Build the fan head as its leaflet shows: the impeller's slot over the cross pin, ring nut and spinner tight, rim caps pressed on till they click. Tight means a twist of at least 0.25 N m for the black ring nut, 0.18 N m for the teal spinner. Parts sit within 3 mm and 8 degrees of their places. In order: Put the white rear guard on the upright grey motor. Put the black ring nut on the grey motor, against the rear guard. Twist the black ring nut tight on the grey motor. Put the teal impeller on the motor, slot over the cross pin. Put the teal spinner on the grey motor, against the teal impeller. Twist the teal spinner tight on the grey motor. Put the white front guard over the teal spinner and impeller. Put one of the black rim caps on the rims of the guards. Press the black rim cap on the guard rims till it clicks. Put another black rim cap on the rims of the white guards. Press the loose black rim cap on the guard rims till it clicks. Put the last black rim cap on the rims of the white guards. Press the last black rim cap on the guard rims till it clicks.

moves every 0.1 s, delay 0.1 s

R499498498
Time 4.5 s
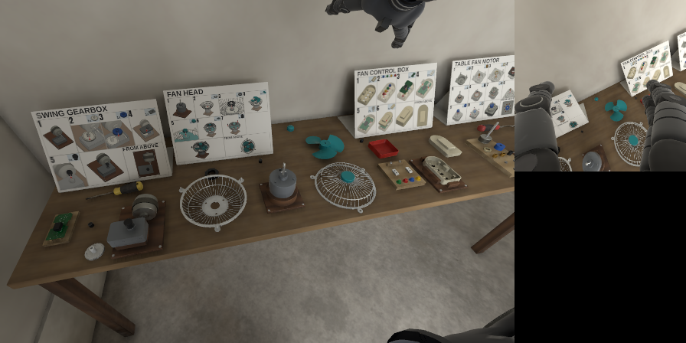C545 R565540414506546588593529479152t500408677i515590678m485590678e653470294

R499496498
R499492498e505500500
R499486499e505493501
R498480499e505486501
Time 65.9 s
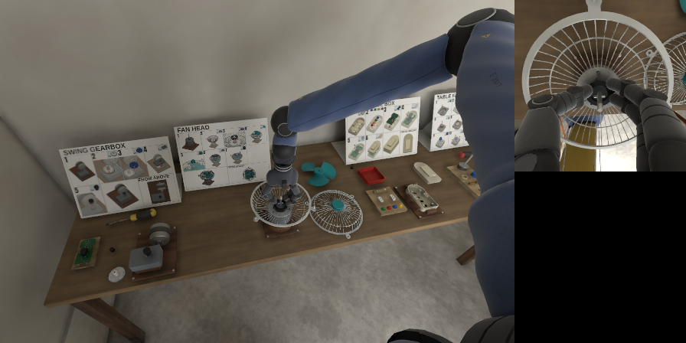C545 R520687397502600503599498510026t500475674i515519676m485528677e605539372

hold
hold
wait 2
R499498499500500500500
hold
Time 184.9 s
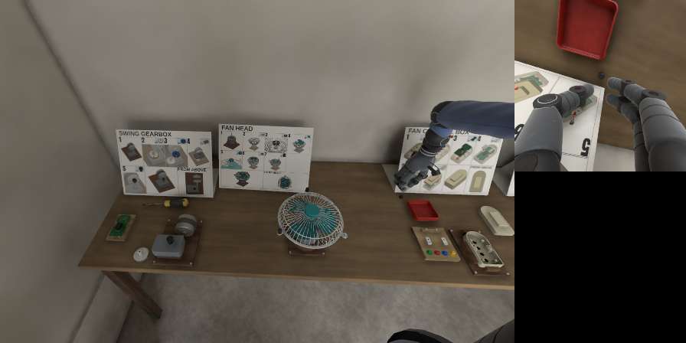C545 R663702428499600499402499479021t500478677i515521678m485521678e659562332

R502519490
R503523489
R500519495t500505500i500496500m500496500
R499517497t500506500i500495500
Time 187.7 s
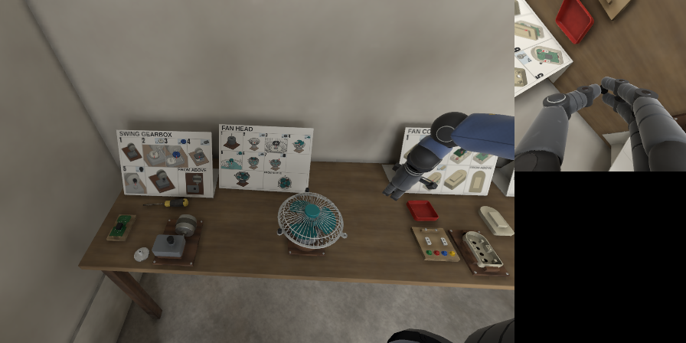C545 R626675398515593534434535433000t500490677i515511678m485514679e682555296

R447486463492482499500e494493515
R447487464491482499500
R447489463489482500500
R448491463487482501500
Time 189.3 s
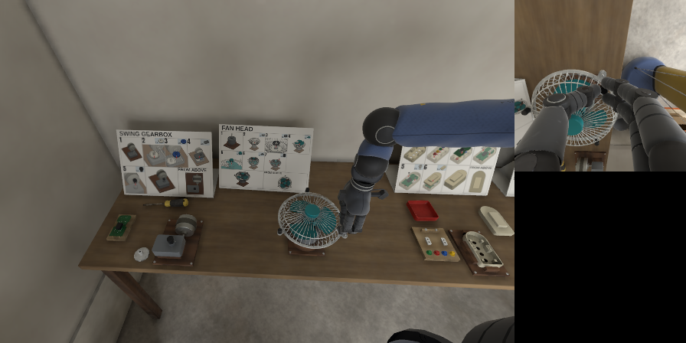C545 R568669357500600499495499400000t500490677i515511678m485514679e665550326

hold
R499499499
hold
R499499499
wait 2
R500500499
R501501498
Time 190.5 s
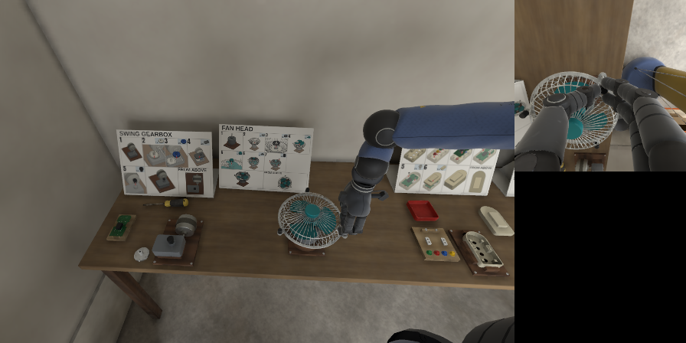C545 R569671358499600499495499400000t500490677i515511678m485514679e665551326

R502503498
R502503498
R502503499
R502504499
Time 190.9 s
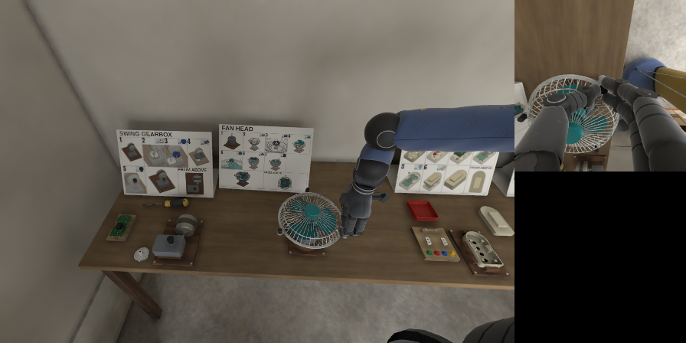C545 R571673357500600499495499400000t500490677i515511678m485514679e666551325

R502504498
R501503498
R501503499499500499500
R501503499
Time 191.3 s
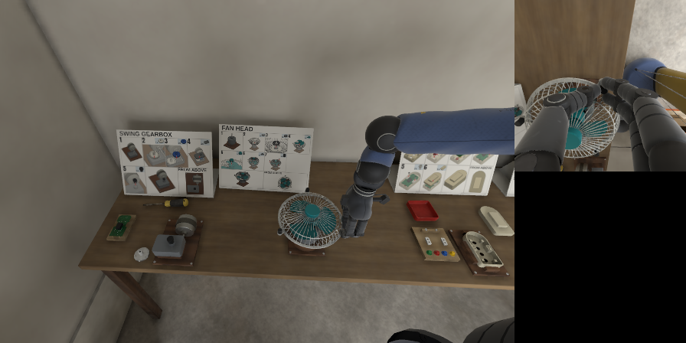C545 R572675358500600499495499400000t500490677i515511678m485514679e666552324

R500504499500500500500
R499504498
R499504498
R499504498
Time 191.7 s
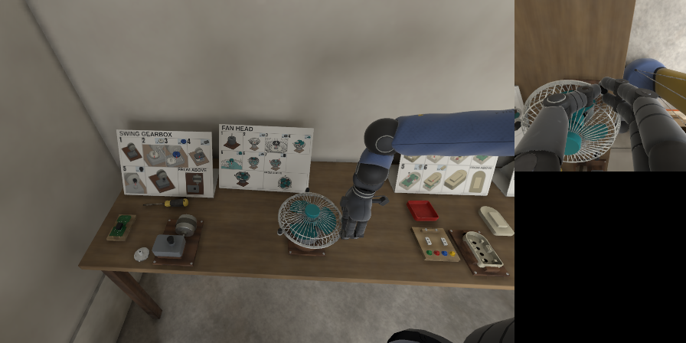C545 R572677357500600498495498400000t500490677i515511678m485514679e666553325

R499503499
hold
R499498499
hold
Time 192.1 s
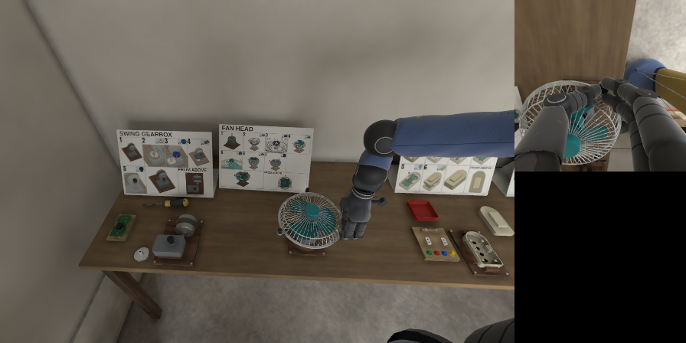C545 R572678358500600498495498400000t500490677i515510678m485513678e666554325

hold
hold
hold
hold
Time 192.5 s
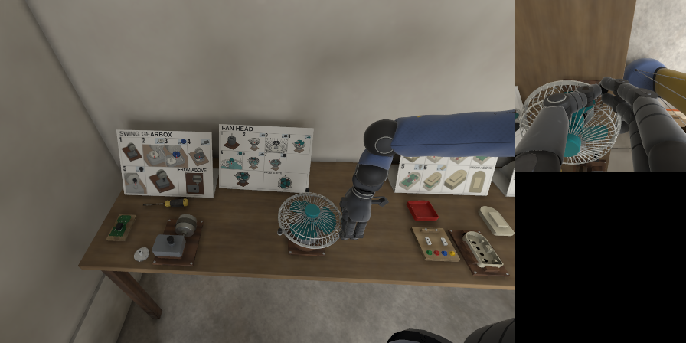C545 R572677358500600498495498400000t500490677i515511678m485513678e666554325

R500499498t500502499i500498499m500497499
Rt500497499i500502499m500500499
Rt500492500i500506500m500504500
R499499499t500491500i500508500m500505500
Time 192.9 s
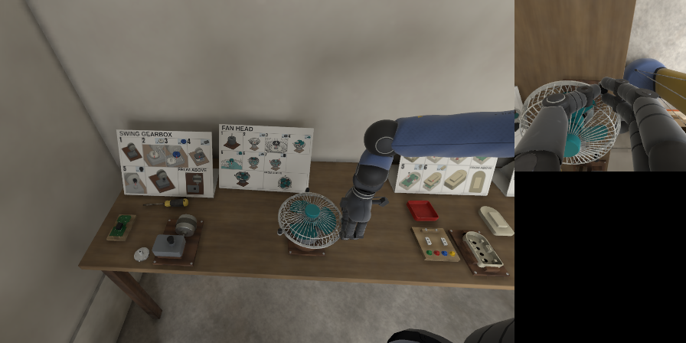C545 R572678357500600498495498400001t500489676i515511678m485513678e666554325

Rt500492500i500508500m500505500
Ri500506500m500504500
Ri500502501m500502500
Rt500498501
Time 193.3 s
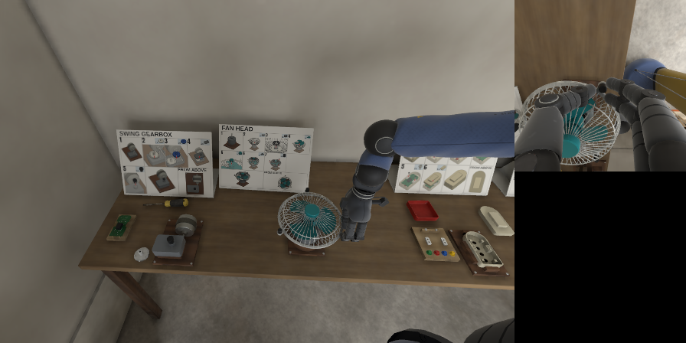C545 R572678357500600498495498400016t500481676i515519678m485519678e666554325

R499495499t500498501i500499500
R499489499m500499500
R499486496501500500500
R499488491502500500500
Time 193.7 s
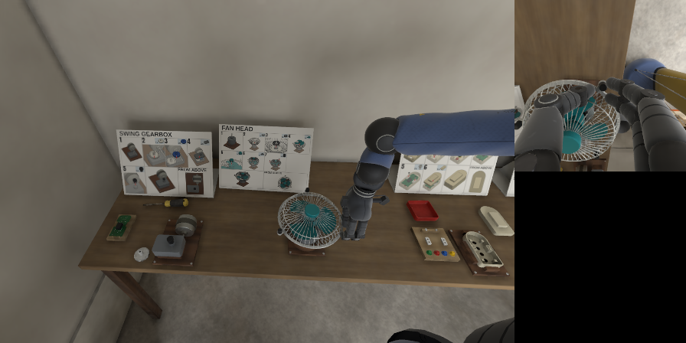C545 R572676357500600498495498400017t500480676i515519678m485519678e666553324

R499494485503500499500t500501500
R499498483504500499500
R498501484504499500500
R499503488503500500500
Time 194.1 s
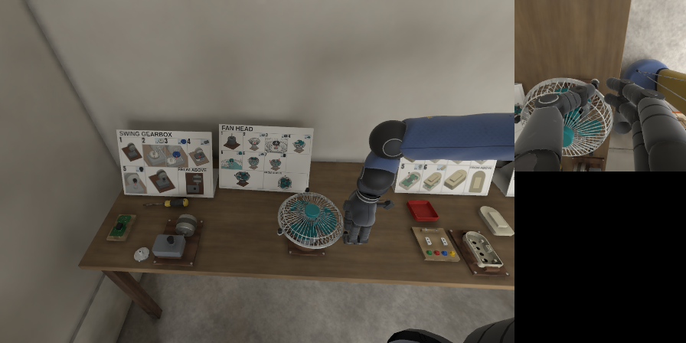C545 R572673352500600503495503400016t500480677i515519678m485518678e668553322

R499504493
R499504497
R499504499
R500504499
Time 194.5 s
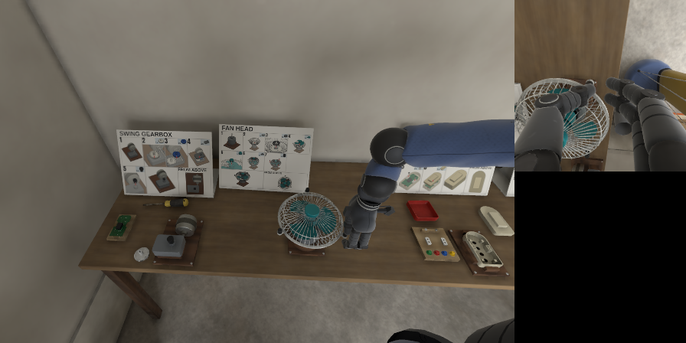C545 R572675350500600505495505400015t500481676i515519678m485518678e669554321

R500505498t500499501
Rt500498501
Rt500497501
hold
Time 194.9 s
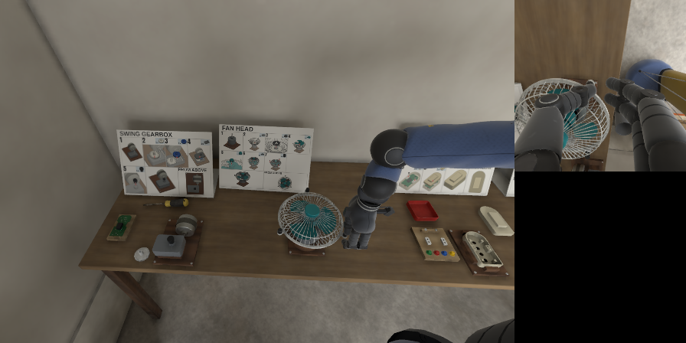C545 R572676351500600506495506400014t500482676i515519678m485518678e669555321

Rt500497502
Rt500497502
R500497498t500496502
R500486498t500496502
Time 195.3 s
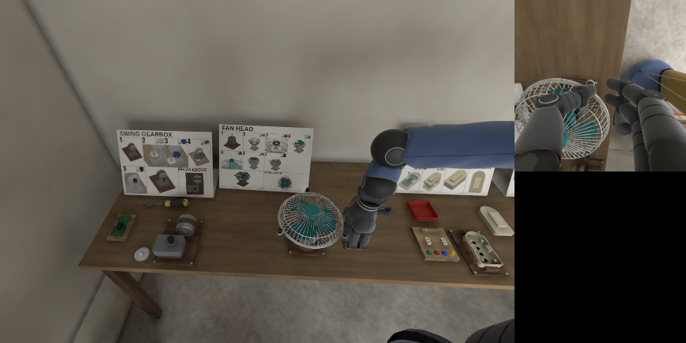C545 R572676351500600506495506400015t500481676i515519678m485518678e670555320

R499474498t500498501
R498466498t500501500e504487493
R498463498498500500500t500493499i500508500m500509500
R498459499497500500500t500485499i500517500m500517500
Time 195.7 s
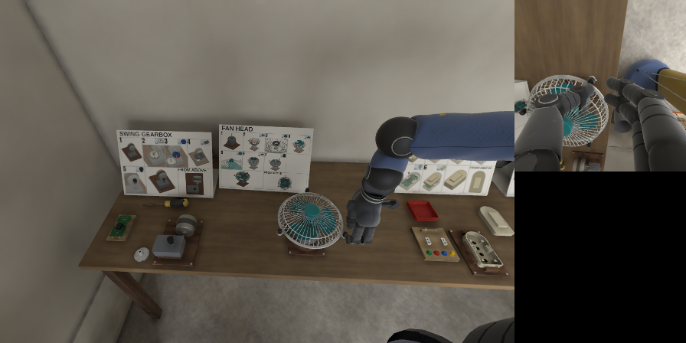C545 R572666350500600505495505400018t500478677i515519678m485518678e670553318

R499459499t500477499i500524500m500525500
R499463500497500499500t500481500i500521500m500521500
R499469500t500488500e502487497
R499476500498500499500e500484498
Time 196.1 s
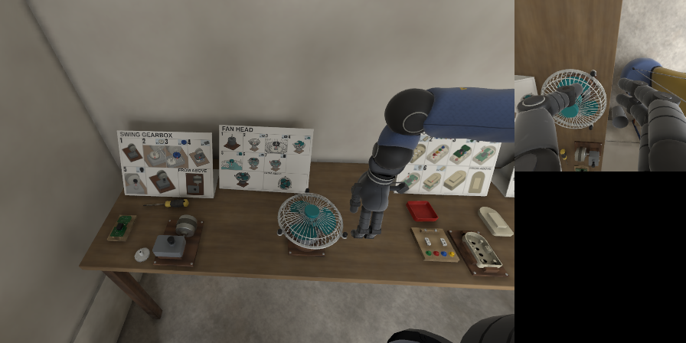C545 R572651350500600502495502400064t500456677i515542678m485542678e671548317

R499483499m500502500e501487497
R498490498499500500500
hold
hold
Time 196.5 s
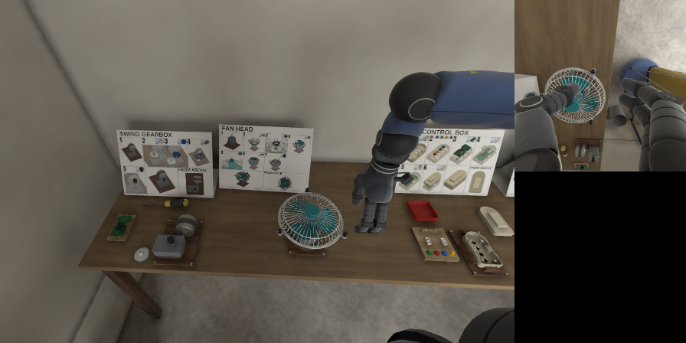C545 R572645350500600500495500400070t500453677i515545678m485545678e671541317

hold
R499499499
hold
hold
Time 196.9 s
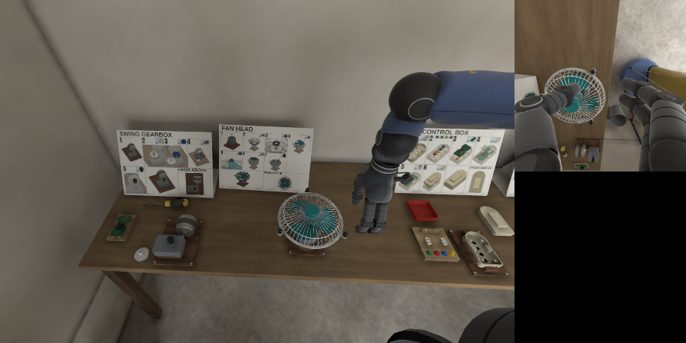C545 R572645350500600500495500400070t500453677i515545678m485545678e671541317

hold
hold
hold
hold
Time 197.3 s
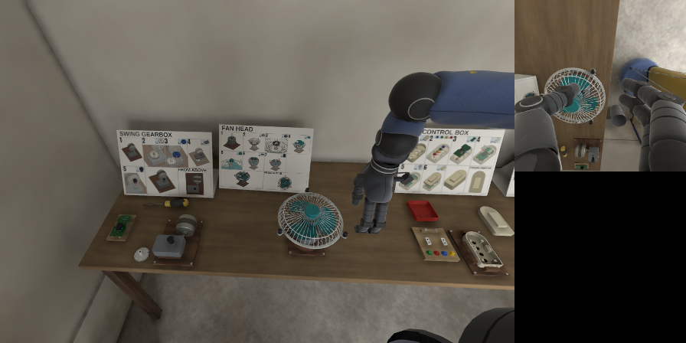C545 R572645350500600500495500400070t500453677i515545678m485545678e671541317

done
